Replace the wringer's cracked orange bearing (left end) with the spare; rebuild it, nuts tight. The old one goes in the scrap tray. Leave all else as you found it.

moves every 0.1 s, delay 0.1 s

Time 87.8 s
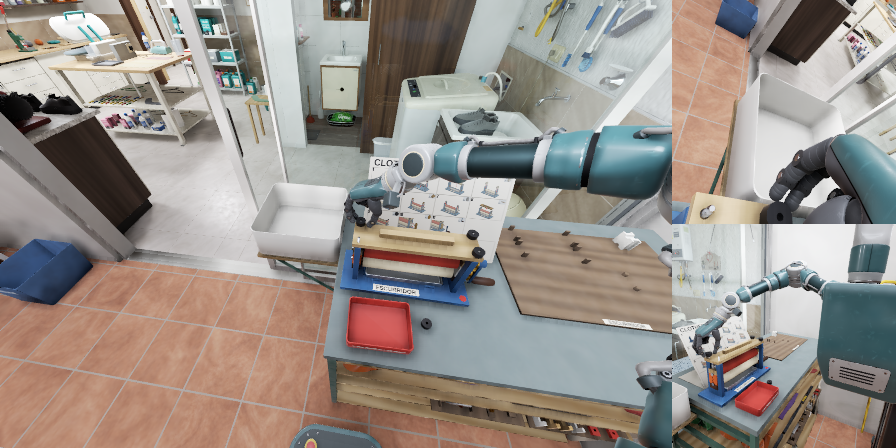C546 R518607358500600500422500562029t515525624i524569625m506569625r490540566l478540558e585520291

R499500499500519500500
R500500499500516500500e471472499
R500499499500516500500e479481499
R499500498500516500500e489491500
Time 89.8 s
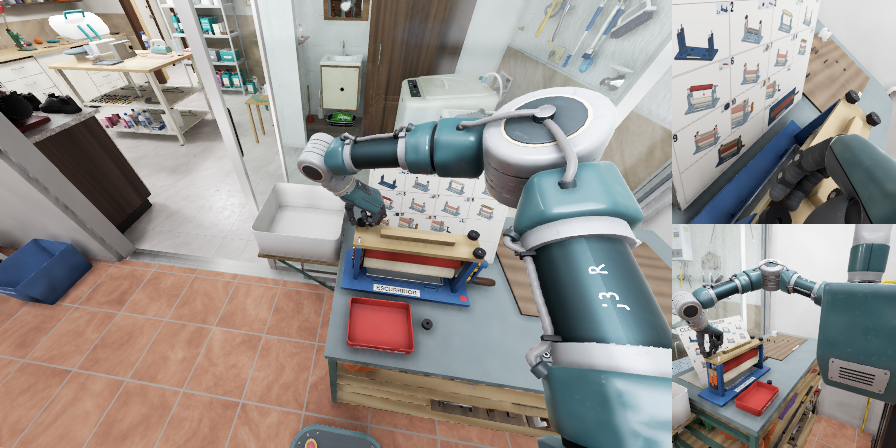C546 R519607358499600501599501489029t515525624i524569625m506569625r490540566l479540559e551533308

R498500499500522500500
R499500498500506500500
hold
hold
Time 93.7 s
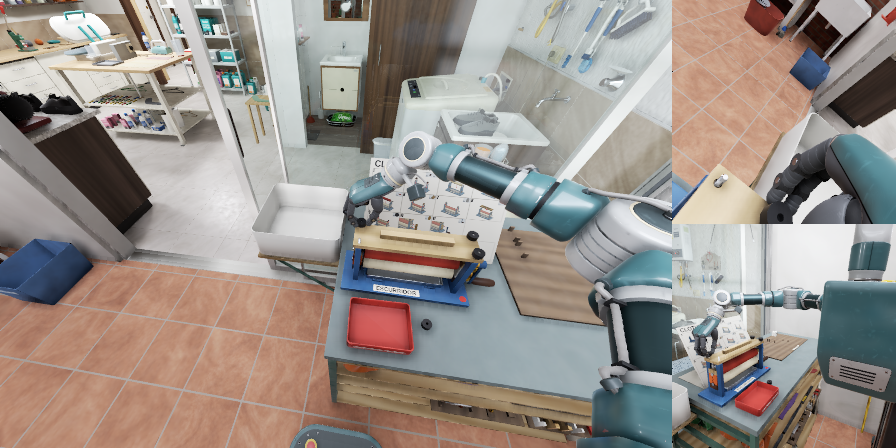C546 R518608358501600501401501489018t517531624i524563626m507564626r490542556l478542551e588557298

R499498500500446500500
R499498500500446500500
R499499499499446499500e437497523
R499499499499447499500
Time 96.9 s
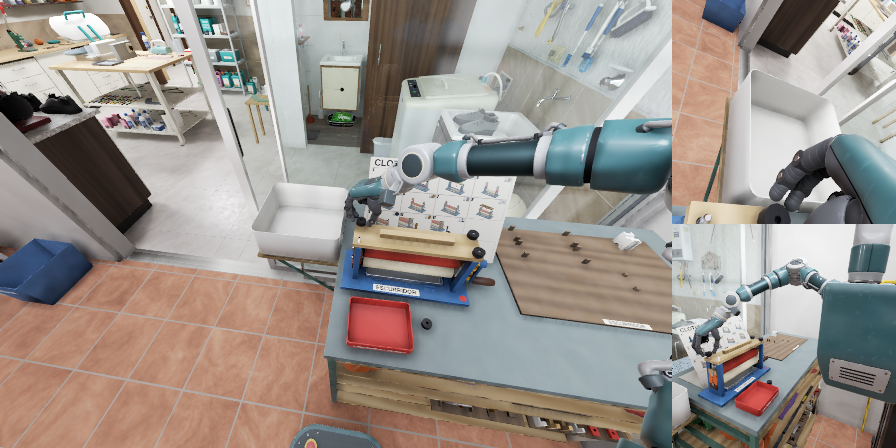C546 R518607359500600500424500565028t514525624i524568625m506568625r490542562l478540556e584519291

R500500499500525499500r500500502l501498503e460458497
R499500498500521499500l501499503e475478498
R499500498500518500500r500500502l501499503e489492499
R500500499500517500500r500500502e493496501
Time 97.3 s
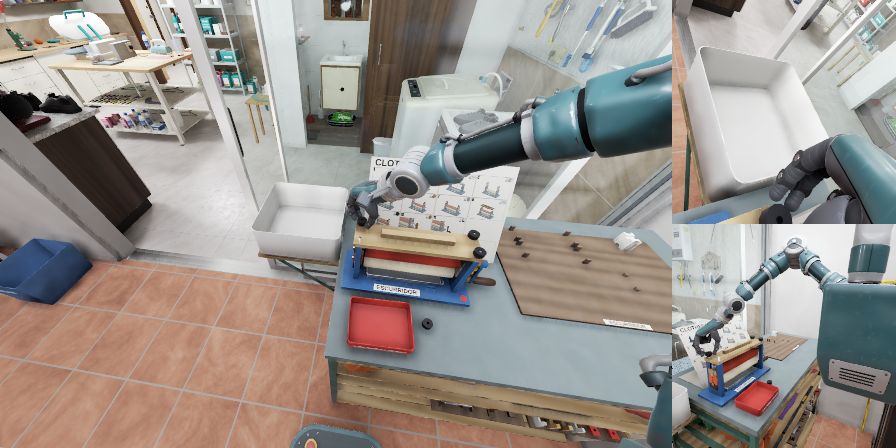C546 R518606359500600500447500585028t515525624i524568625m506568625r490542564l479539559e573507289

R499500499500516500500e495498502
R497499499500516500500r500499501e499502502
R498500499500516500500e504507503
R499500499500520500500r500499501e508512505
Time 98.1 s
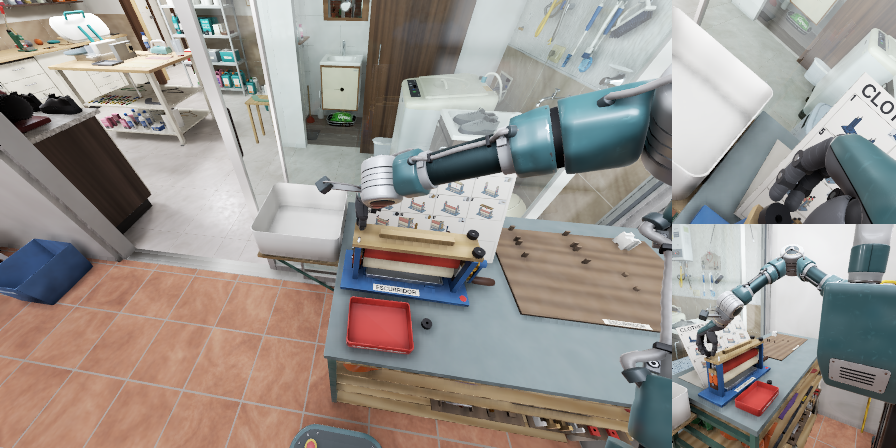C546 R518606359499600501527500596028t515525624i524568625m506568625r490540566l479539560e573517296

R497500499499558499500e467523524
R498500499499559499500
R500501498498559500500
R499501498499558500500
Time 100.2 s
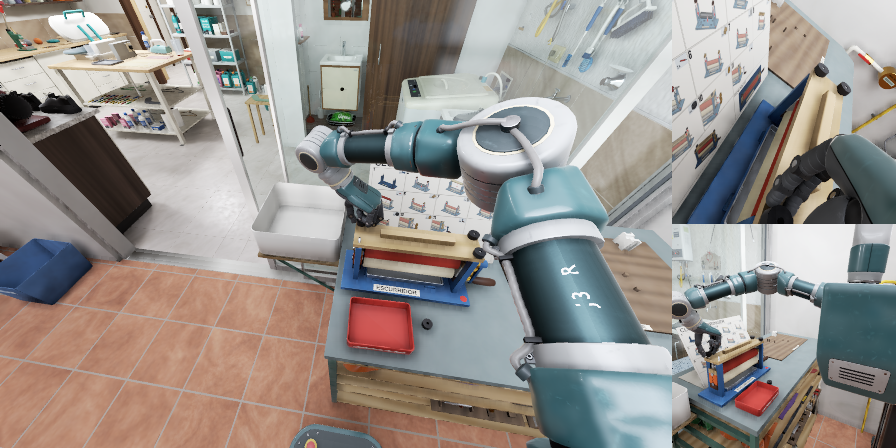C546 R519606359500600500599500488022t515525624i524562625m507562625r490540566l479539560e550532308

R499499499501458500500t501510498i499495499r500500497l500500497
R499499499500449500500t500507499e535492491
R499499499500445500500t500507498m500496498r500500497l501500497
R499499499501445501500t499508498i499495498r500500497
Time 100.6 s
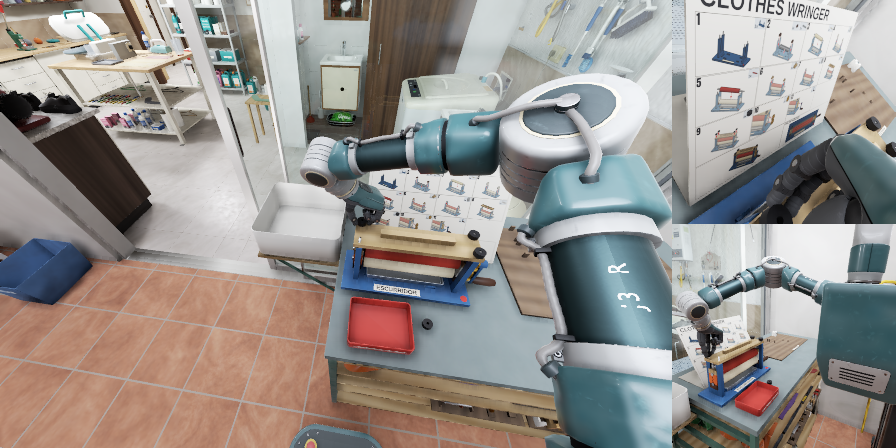C546 R519606359501600500588500548019t516529624i524561625m506563625r490540563l479539557e563528304

R499498499501444500500t500509497i499494498m500496498l501501498e547495481
R499498499501444500500t500511497m500495498r500500497l500500498
R499498499501444500500t499511497l500500498e545502478
R500498499501445501500r500500497l500500498
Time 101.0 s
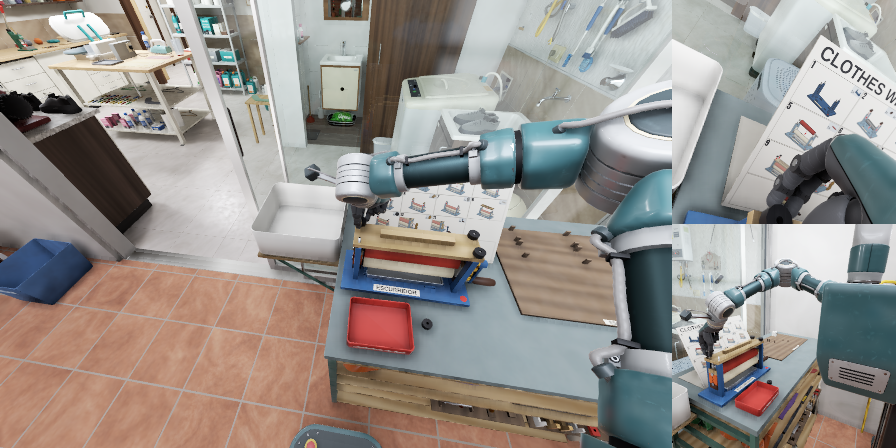C546 R518606359501600500526500596018t516529624i524561625m506562625r491540560l479540554e581527296

R500498499501452501500l500501498
R500498499500459500500e522505486
R500498499500463500500t498509498i499493498r499501499l500501499
R500497500501465501500
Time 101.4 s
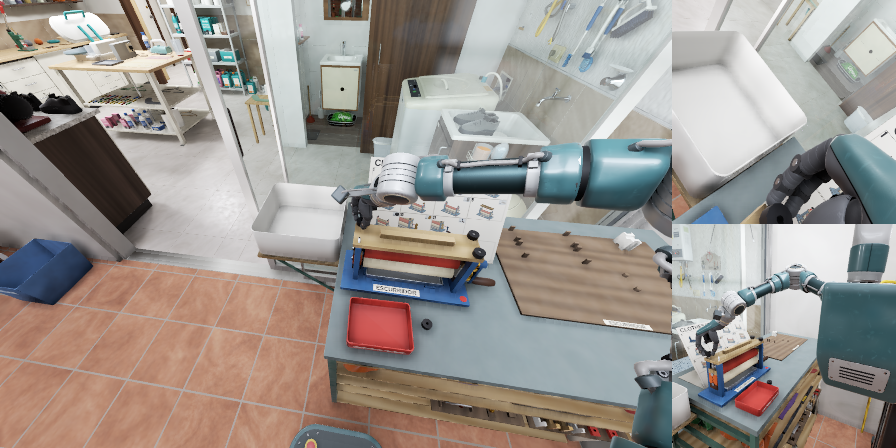C546 R518607358501600500461501592018t516530624i524562625m506562625r491540558l479540552e591529290

R500497500501467501500
R500497501500468501500r500501499l500501499e513536500
R500497501500466500500
R501498501500463501500
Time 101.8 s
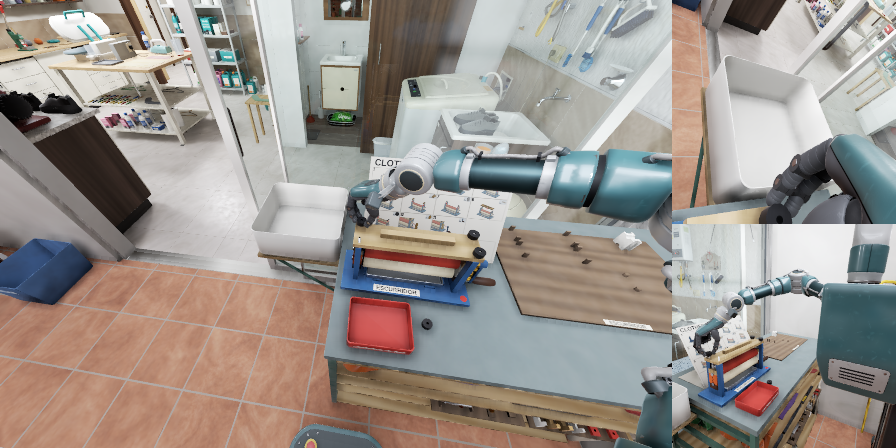C546 R518607358501600501422500563018t515529624i524562625m506562625r490541557l478541551e596541290

R501498500500460500500r500502499
R501498500499455500500
R500498501499449500500
R500499500499445500500e457515529
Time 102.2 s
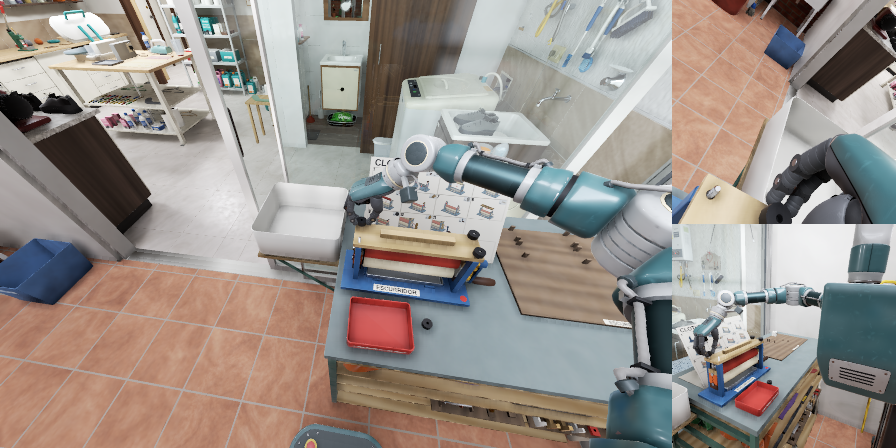C546 R518607359501600501400501507017t516530624i524563626m506563625r490543556l478542551e589553297

R500499500499444500500i498491497
R500499500499444500500
R500499499499444500500e437500525
R500500499500444499500
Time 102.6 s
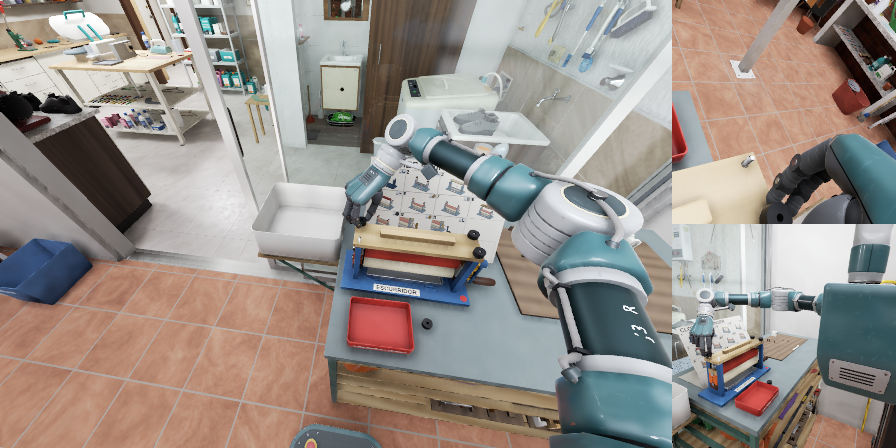C546 R518606359500600501425501434017t515531624i524563626m505563625r490543556l478542551e568556307

R499500499500444499500
R499500499499450499500
R499500499499457498500
R499499499500463498500e462471501
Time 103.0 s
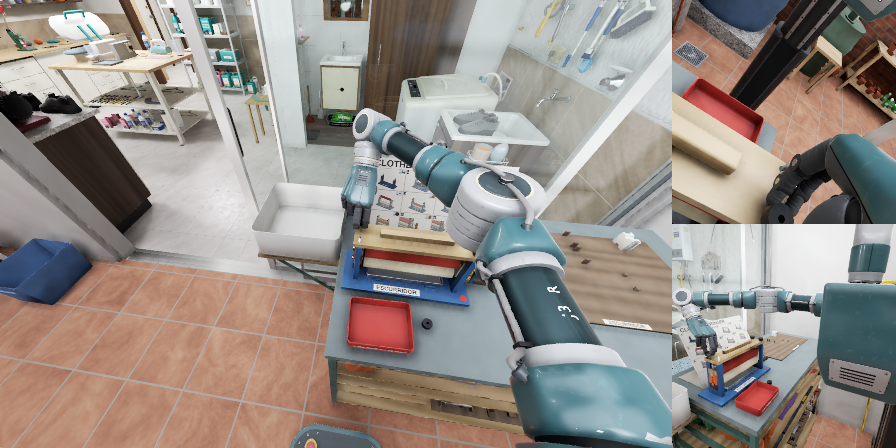C546 R518606359499600500490500401017t514530624i524562625m505563625r490543556l478542551e548551311

R499498499500474499500
R499496499
hold
R499497498500500499500
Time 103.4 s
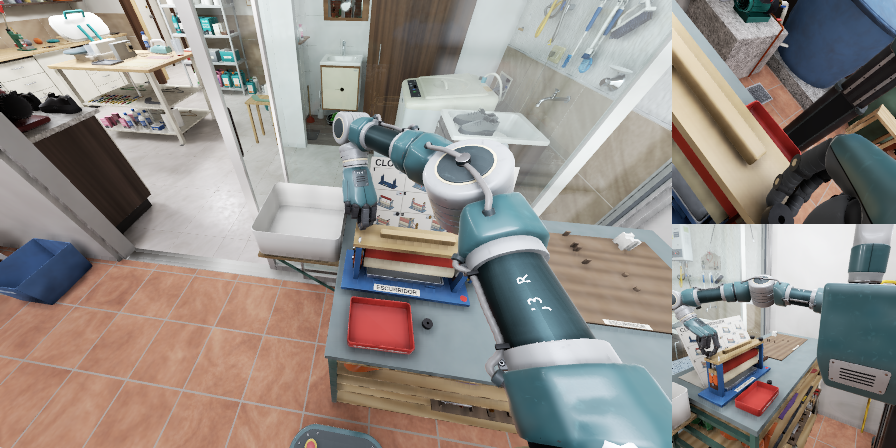C546 R519605359500600500520500402017t513530624i524561625m505563625r490543556l478542551e543545311

R499498498t503508498m501494498
hold
hold
hold
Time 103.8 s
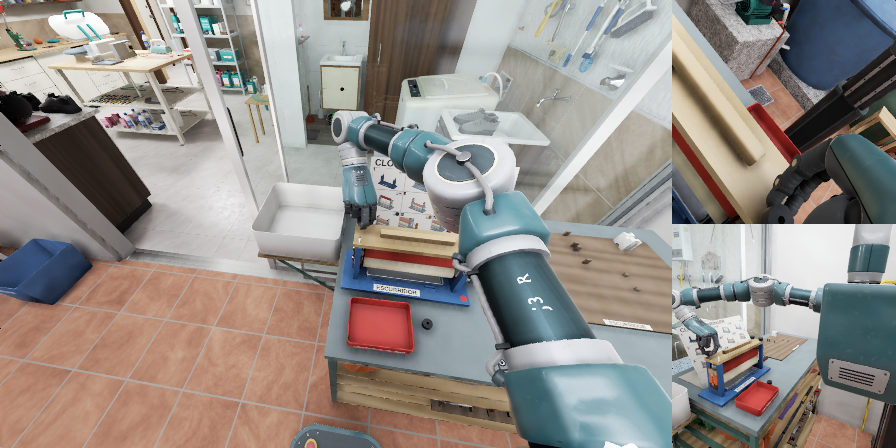C546 R518605359500600500520500402018t514530624i524561625m506563625r490543556l478542551e543545311

R499493499e494495499
R499487499500501500500e493488498
R499480498500504500500e494484497
R501478496500508500500e499483497
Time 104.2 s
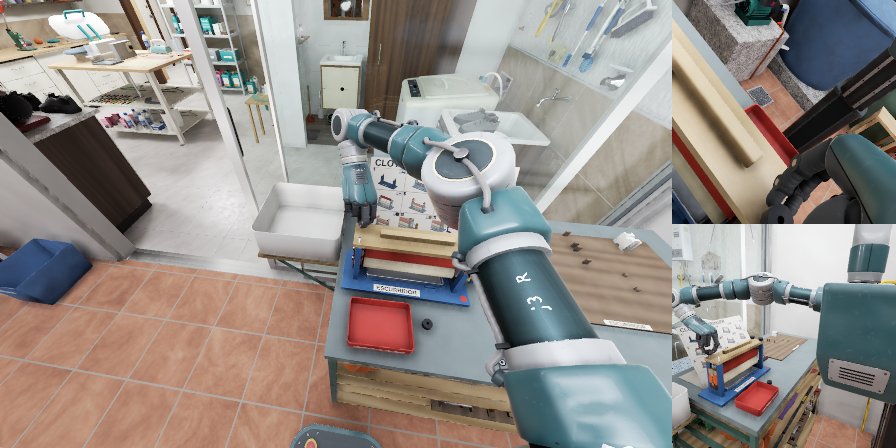C546 R519603359500600500520500402018t514529624i524561625m506563625r490543556l478542551e541541310

R506481488500515500500e522483495
R513486477500522500500t502510497e548485493
R522492465500528500500e573491486
R528495457500532500500e583494477
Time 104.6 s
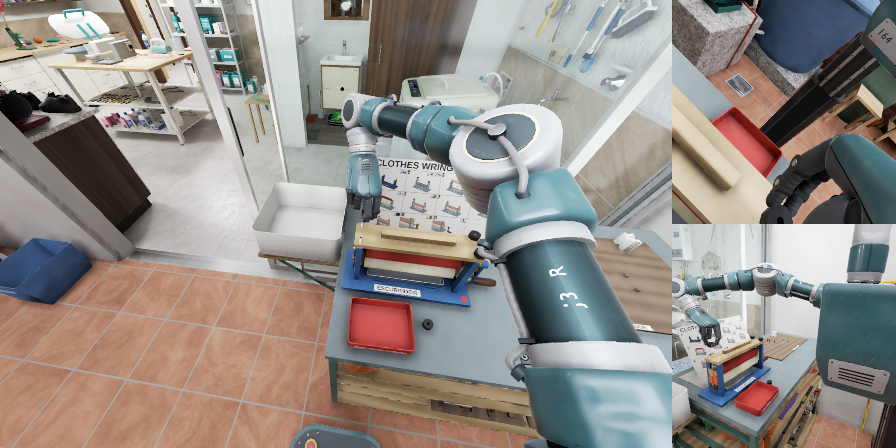C546 R522596353501600501496501400018t515529624i524560625m506562625r490543556l478542551e560533306

R530496452500534501500e582492467
R530498450499535501500
R529501450499535501500e573503453
R528504452499536500500
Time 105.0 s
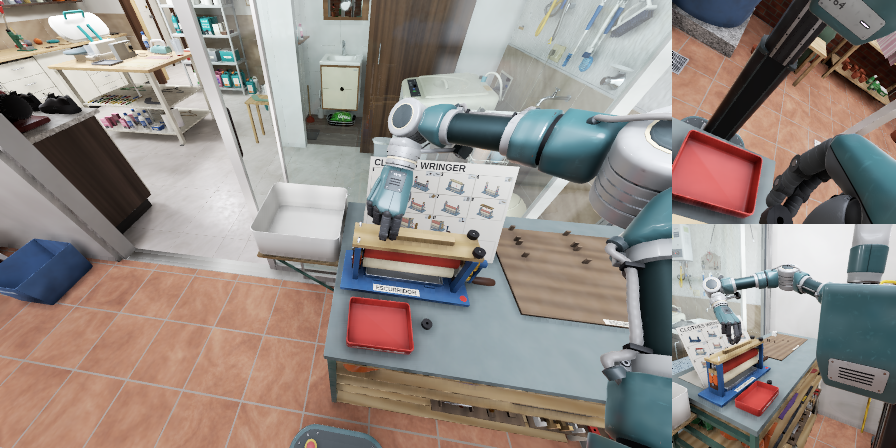C546 R534595334501600501450501413018t515529624i524560625m506562625r490543556l478542551e591530290

R528513455499537500500
R526523458499538501500
R522534463499537501500
R519540468500536500500
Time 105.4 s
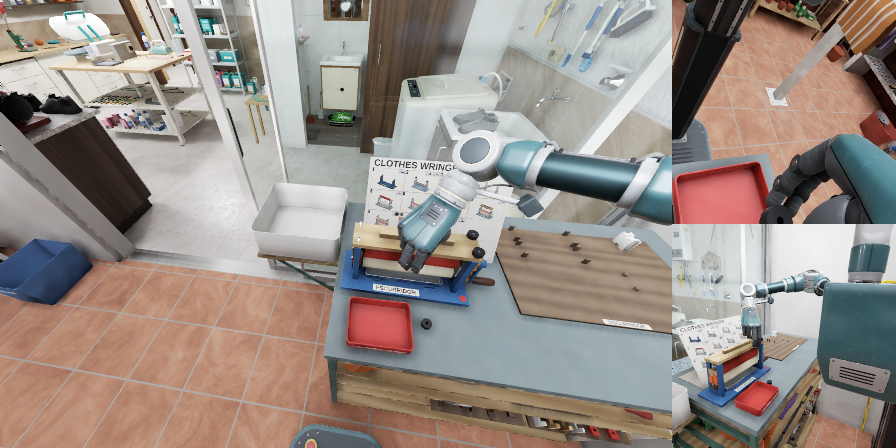C546 R546603316500600501413501450018t515529624i524560625m506562625r490543556l478542551e614537267

R516544472500535500500
R515545473500534501500e524532445
R516546473500534501500e518535445
R516546474500533500500e513530447
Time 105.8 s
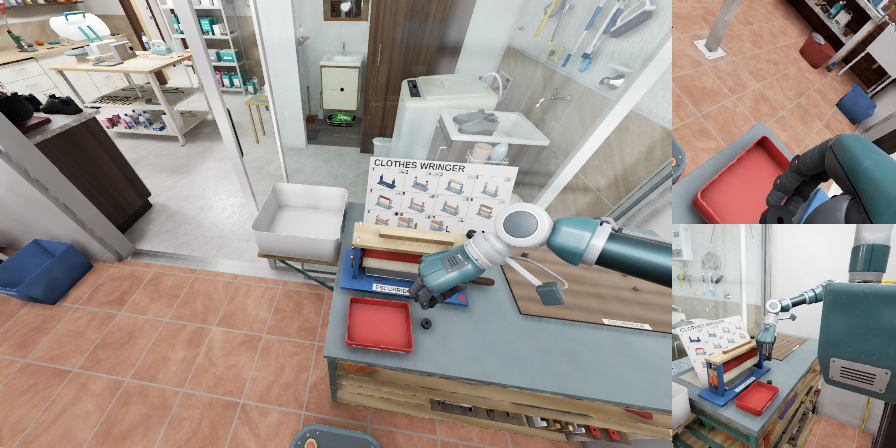C546 R553621305500600500400500498018t515529624i524560625m506562625r490543556l478542551e624549245

R512544479500530500500
R507542486500526500500
R502541493501517500500
R500540498
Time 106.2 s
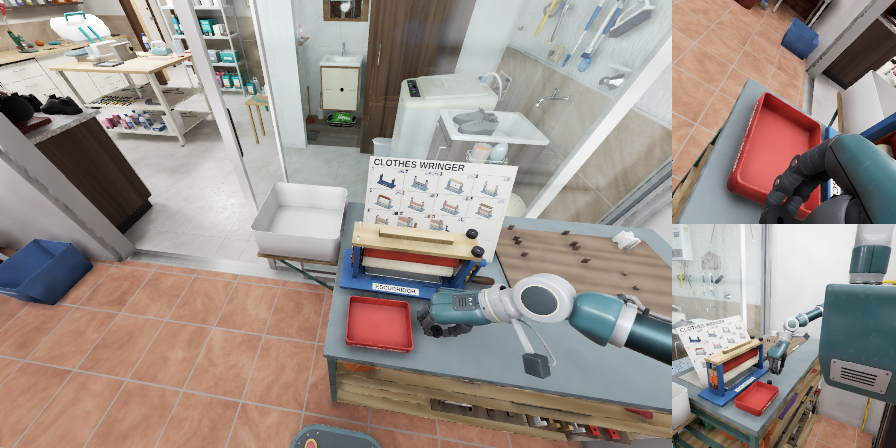C546 R557639298500600500407500538018t515529624i524560625m506562625r490543556l478542551e625555235

R499533500500502499500e498514508
R499523500
R498514498
R498509499501500500500
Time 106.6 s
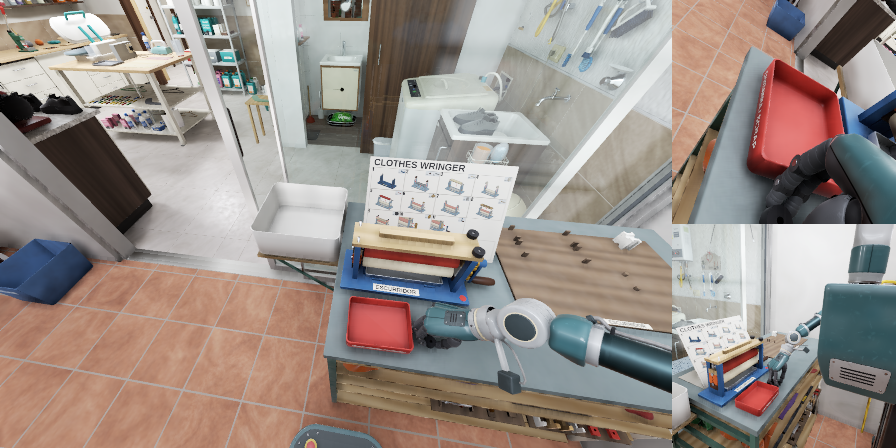C546 R558652298500600499409501541018t515529624i524560625m506562625r490543556l478542551e625560239

R498505499
Rt503511497m500497499
hold
hold
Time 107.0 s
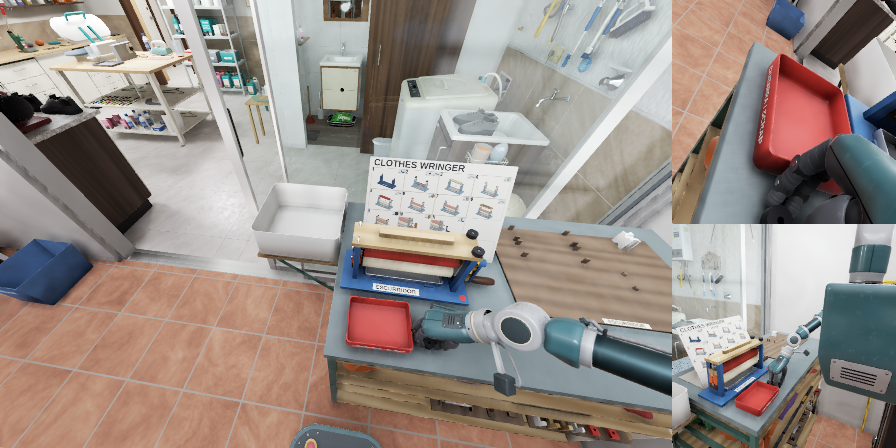C546 R557653298500600500409500541017t515528624i524560625m506562624r490543556l478542551e625560240

R499500499
hold
hold
R498500499
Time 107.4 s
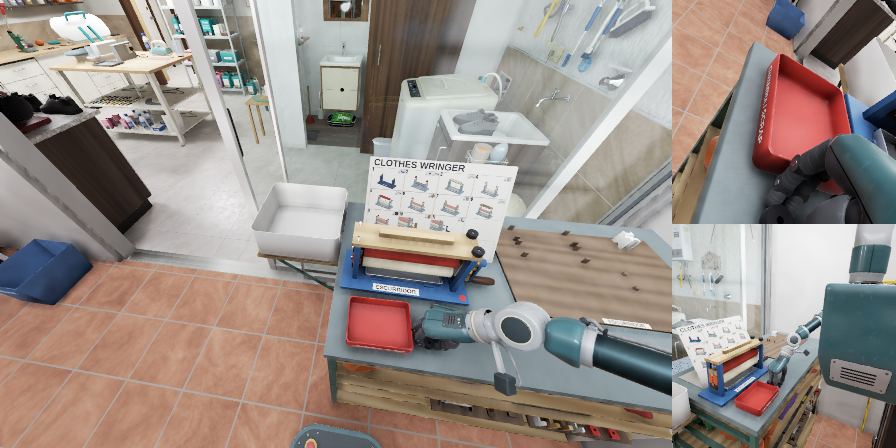C546 R558653298500600500409500541018t516529624i524560625m506562624r490543556l478542551e625560239

hold
hold
R499500499t500511497
hold
Rt500508499i499495499m500498500
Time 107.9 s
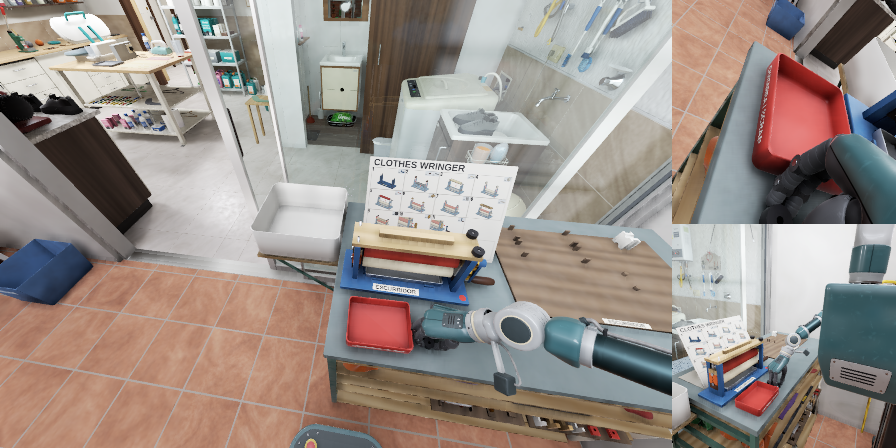C546 R557653298500600500409500541018t516529624i524560625m506562624r490543556l478542551e625560239

R499501498t501502500i500499500m500499500
Rt501499500i500501500m500501500
R499502498t501498500i500501500
Rt500498500i500502500m500502500
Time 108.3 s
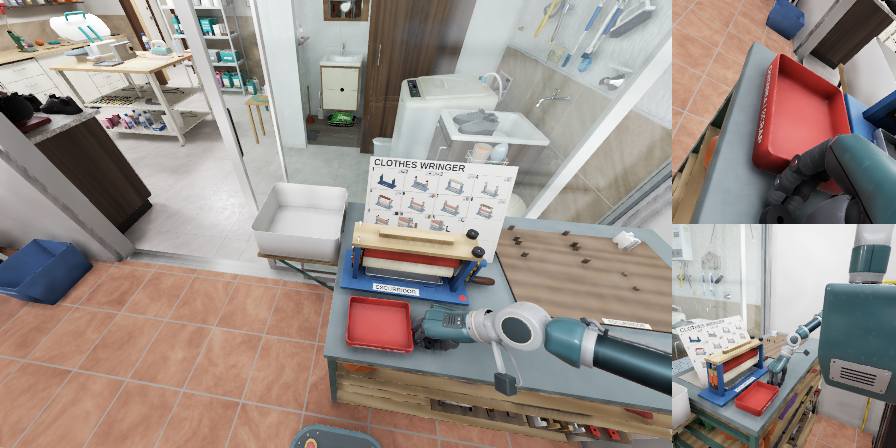C546 R558653298500600500409500541021t516527624i524562625m506563625r490543556l478542551e625560239

Rt500498500i500502500m500503500
Rt500494500i500509500m500508500r500499502l500499501
Rt499495500m500510500r500498504l500499504
Rr500497505l500499503
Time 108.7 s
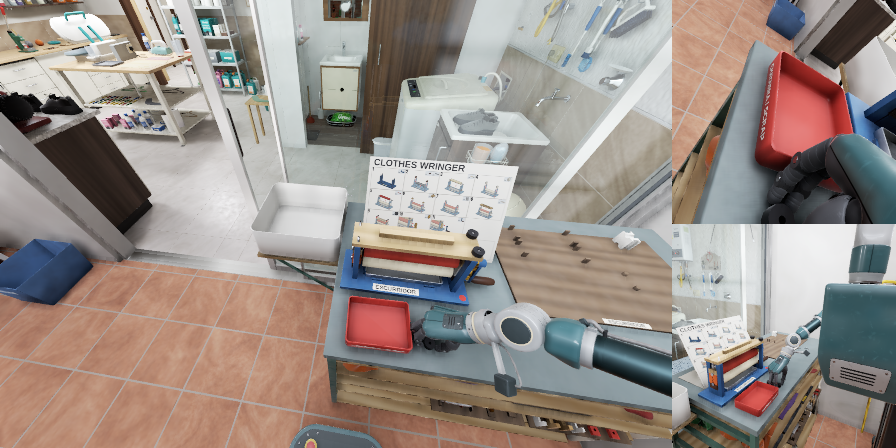C546 R558654298500600500409500541032t516522624i524569625m506570625r490542557l478541552e625560239

Ri499503500m500503500r500498506l501499505
R498497499r500500504l500500503
R498491499r500500504l500500503
R499482499l500500502
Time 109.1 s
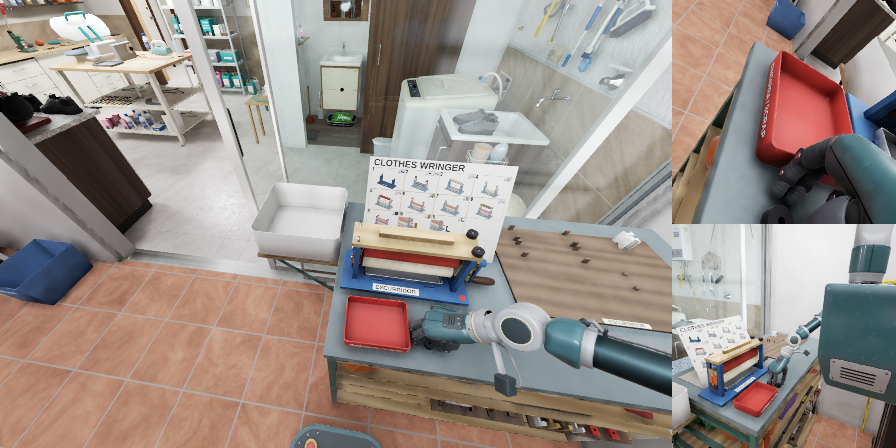C546 R557652298500600500409500541037t515521624i523572625m506573625r490541563l478540557e625560238

R499469499r500500502
R499459500500501500500r500500502
R500459501500505500500l500500501
R502461505500511500500
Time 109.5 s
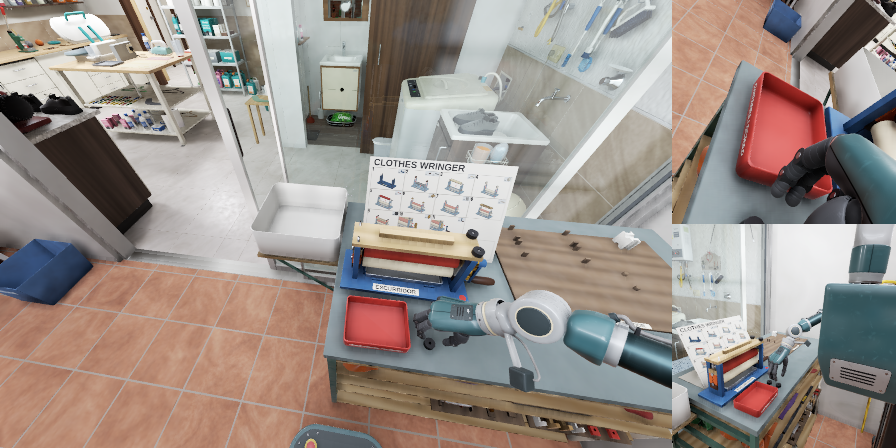C546 R558638298500600501410500544037t515521624i523572625m506573625r490540566l478540558e626557231

R505460511500523500500
R508456516500534500500l501499501
R510453519500540500500
R510452520499543500500
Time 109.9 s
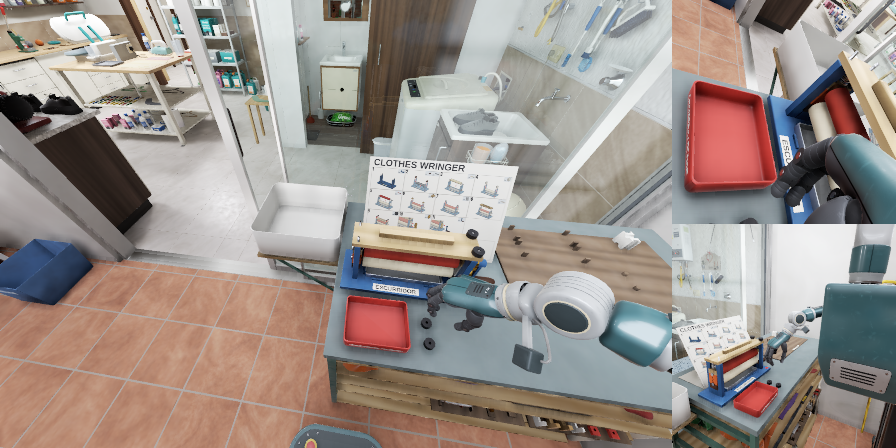C546 R561620304501600501436500577037t515521624i523572625m506573625r490540566l479539559e625556223

R511453522499546500500
R512455524500549500500
R513462526500552500500e499485534
R513471527500554501500
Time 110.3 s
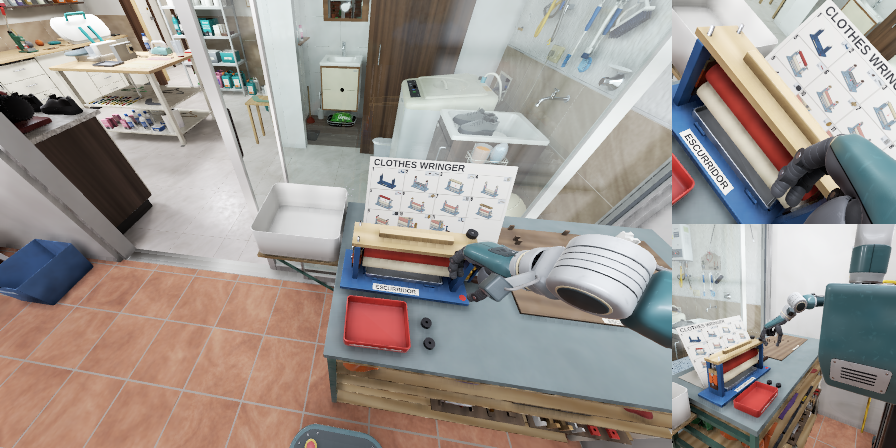C546 R567602314500600500499500600037t515521624i523572625m506573625r490540566l479539560e625552231

R513480527500554500500
R513488527499554500500
R514494527499554500500e481481561
R514497527499554500500
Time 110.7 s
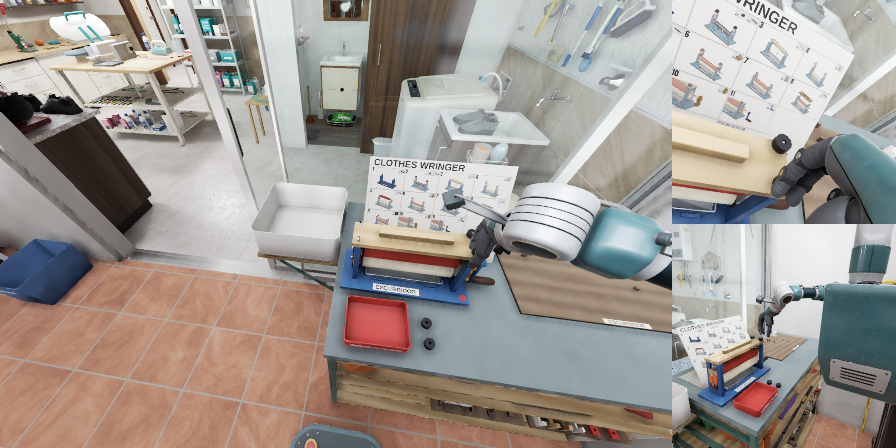C546 R574595326499600501569500572037t515521624i523572625m506573625r490540566l479539560e621544254

R515499527499554499500
R514502526498555500500e471487551
R513503526498554500500e465472546
R514501527499554499500e460463541
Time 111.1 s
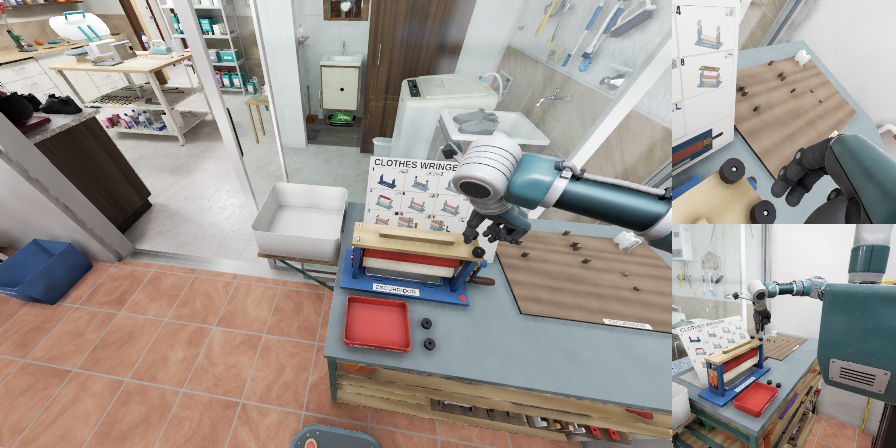C546 R580596337499600500600501503037t515521624i523572625m506573625r490540566l479539560e609537274

R514500526499554499500e459472538
R513502523500554500500e465493535
R510509517500550500500e471506530
R507515510500543500500e477512525
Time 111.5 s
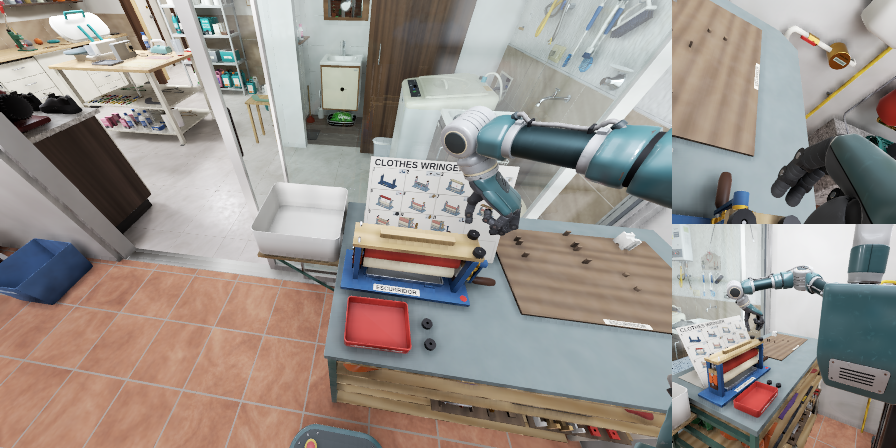C546 R586597346500600500575500434037t515521624i523572625m506573625r490540566l479539560e594531288

R502517505500529499500
R499518500500515500500
R498517498500505500500
R499514498
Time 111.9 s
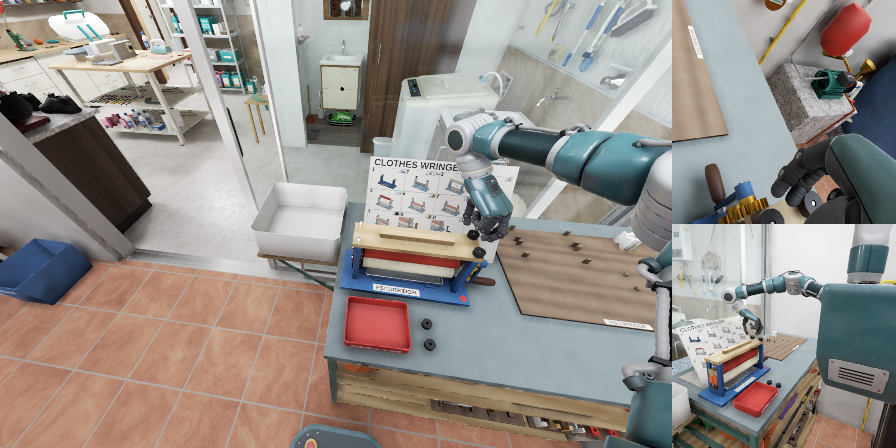C546 R587604348500600500553500415037t515521624i523572625m506573625r490540566l479539560e591536293

R499509499
hold
hold
hold
hold
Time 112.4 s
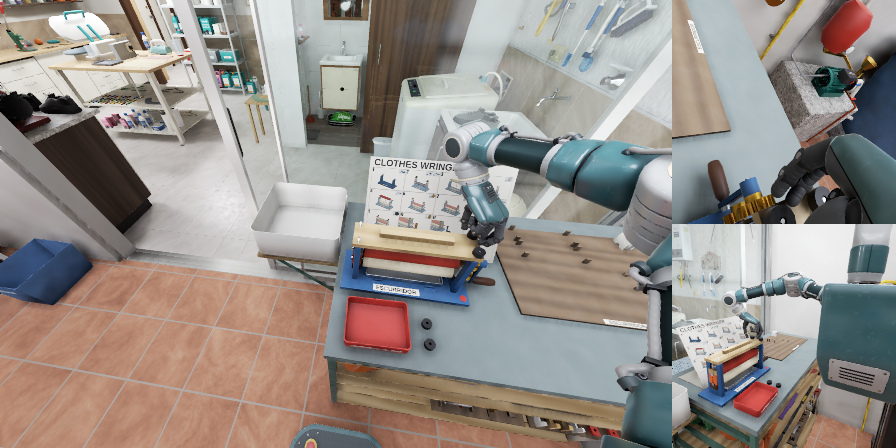C546 R587607348500600500553500415037t515521624i523572625m506573625r490540566l479539560e591537293

hold
R498498498
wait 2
R499499499
hold
Rt500502500i500498500m500498500
Rt500504500i500495500m500496500
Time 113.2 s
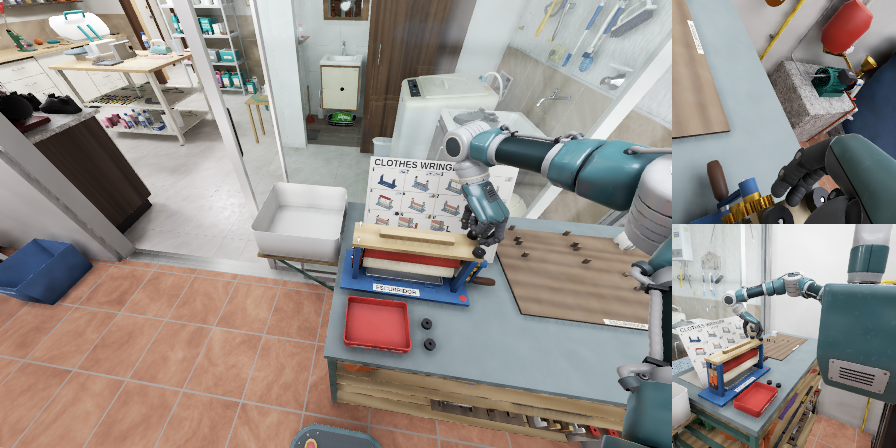C546 R587606348500600500553500415036t515521624i523572625m506573625r490540566l479539560e591537293

R498500498501499500500t500504500
R498500498501498500500t500504500i500495500m500496500
R498500498501498500500t500503500i500495500m500496500
R498500498500498500500t500503500i500495500
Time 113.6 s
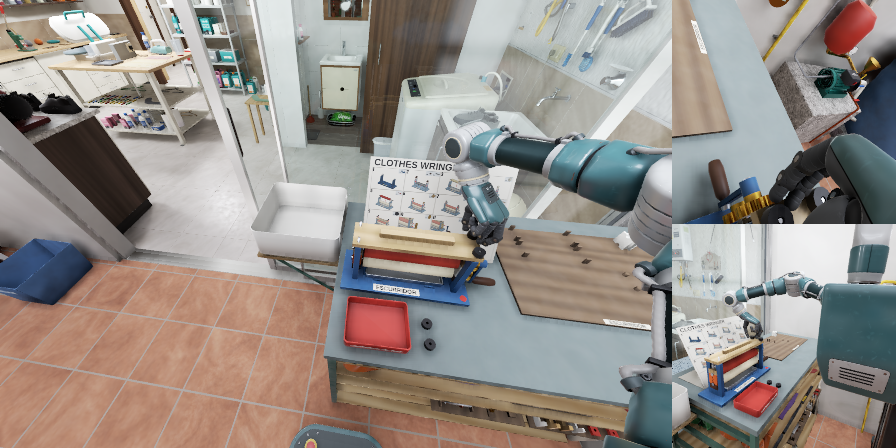C546 R587607347500600501555501417026t515526624i523565625m506568625r490540566l479539560e591537292

R498499498500496500500t500503500i500495500m500496500
R498499499500493500500t500504500i500495500m500496500
R499499499500488500500t499499500i500499500m500496501
R499499499500479500500i500500499m500496500
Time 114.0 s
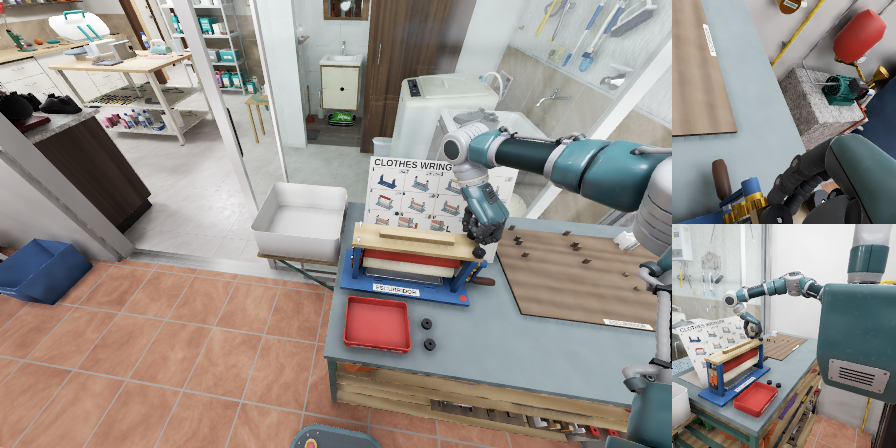C546 R587607347500600500563501423021t516527624i524562626m506563625r490540566l479539560e592536292

R498499499501470499500t500505499i500496499m500499500e506490492
R499499499501458499500t501514497i499491498m500496498r500500497l500500498
R499499500501448499500t502519495i498489497m500494497e518487479
R499499499500443499500t501517495l501500497
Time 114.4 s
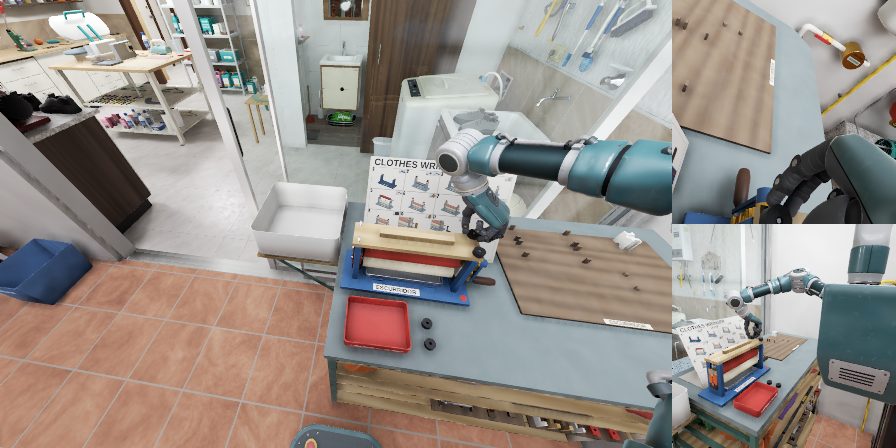C546 R587607347500600501595500469018t515529624i524562626m506562625r490540564l479539558e597531286

R499499499500443500500t502519494i498489496m500493497r500500497l501501497e532503466
R499499499500443500500t502520493i498487495m500492496e538515459
R499498499501442500500t502521493r500500497l500500498
R499498499501442499500r500500497l500500498
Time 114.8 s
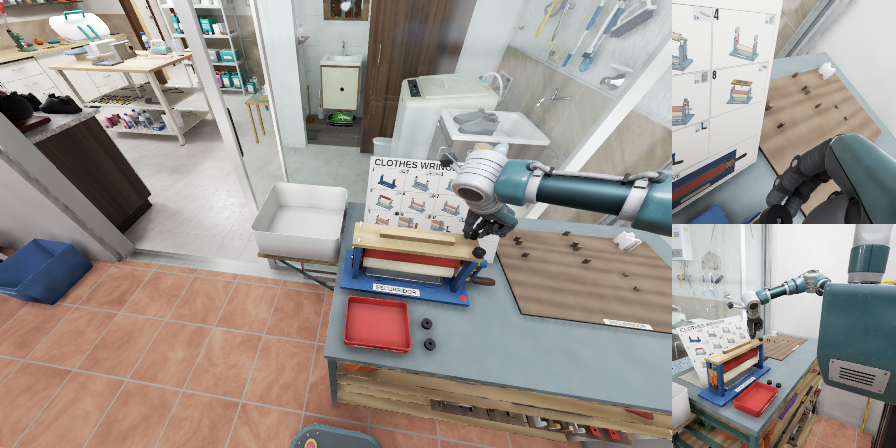C546 R587607347499600500587501549017t515529624i524561625m506561624r490540561l479540555e611534270

R499497499501443499500l500500498
R499497499501447499500r500500497l500501498
R500497499501450500500e516511464
R500497499501455500500
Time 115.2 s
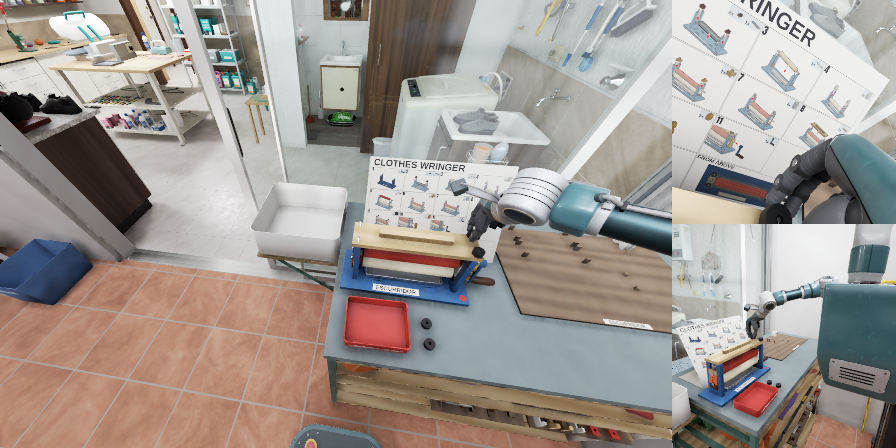C546 R586607347501600499528500596017t516530624i524562626m507562625r491540558l479540553e620540254

R500497499501460500500i498486495r499501499l500501498
R500497499501464501500
R500497499501465501500
R500497500501464500500t501520493r500501499e501513502
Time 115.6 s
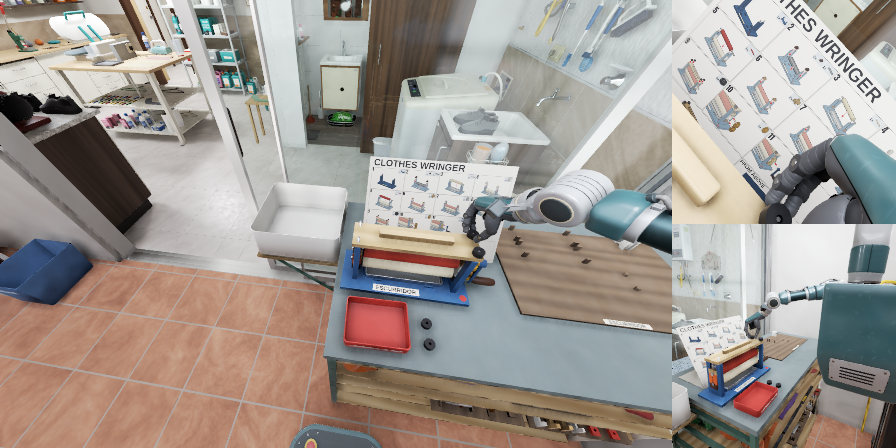C546 R586607347501600500474500597017t516530624i525562626m507562625r490541557l478541551e622543248

R500497500500463500500e500519508
R500497500500461501500e499524512
R500497500500457501500r500502499
R500498500500452501500
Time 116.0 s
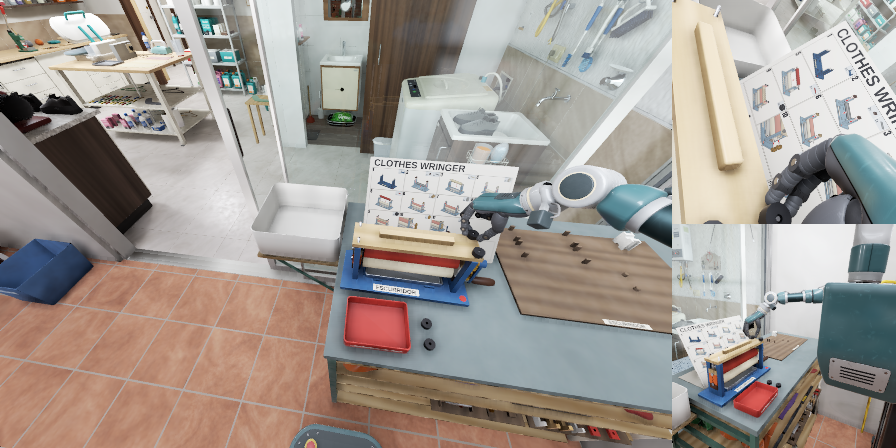C546 R586608347501600501426500567016t517531624i525562626m507562625r490542556l478541551e621551253

R499498500500447500500
R499498499500444500500
R499498499499443500500
R499498499499442500500
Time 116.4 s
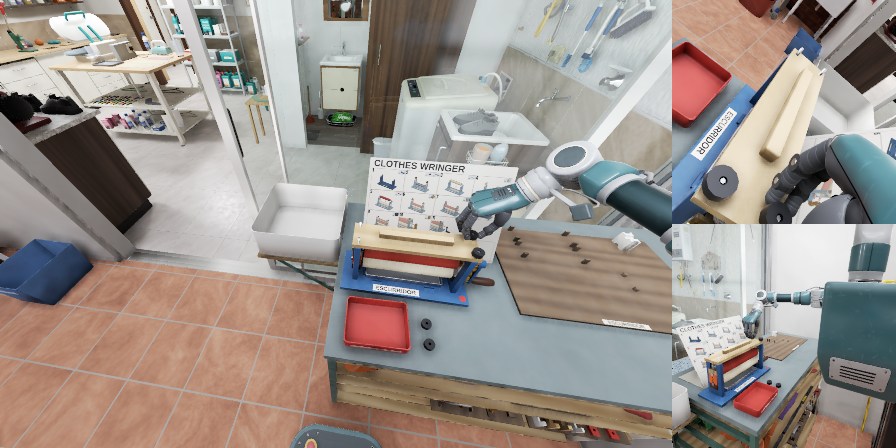C546 R586608347501600502400501496016t516531624i525562626m507563625r490543556l478541551e613554271

R499499499499442500500t500518494i496485495
R499499499499442499500
R499499498499444499500
R499499499499446499500
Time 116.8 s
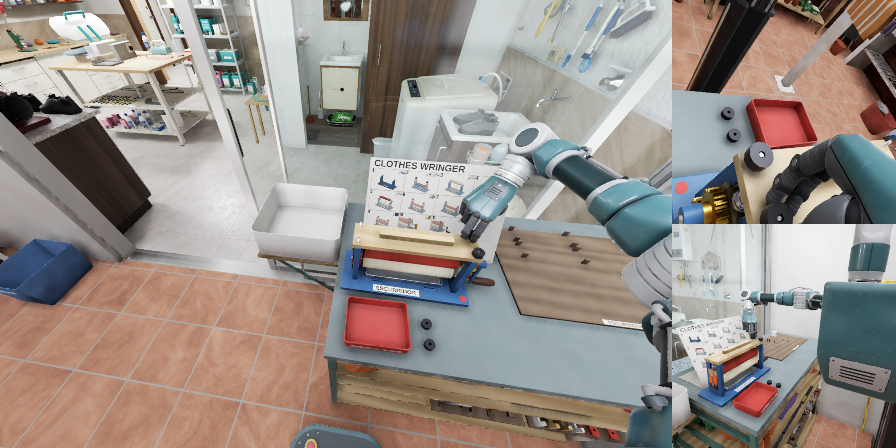C546 R587608347500600502435501424017t516531624i524563626m506563625r490543556l478541551e600555288

R499499499499446499500e470469523
R499499499500445498500e477467516
R499499499500461499500
R499499499499483499500
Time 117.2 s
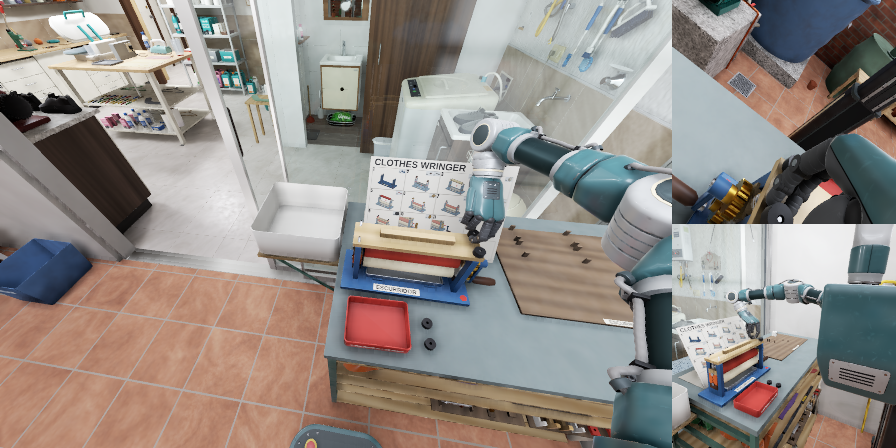C546 R587607347500600502499502400017t515531624i524562626m506562624r490543556l478541551e592544294

hold
hold
R499499499500500500500
hold
